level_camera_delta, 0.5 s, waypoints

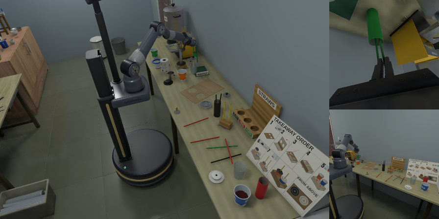R 163 953 2073, 37 66 65, -89 6 45, 7. Base. Camera 1938, -7 63 77, 99 11 0

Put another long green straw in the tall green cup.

R500517500500500500510 B500500500
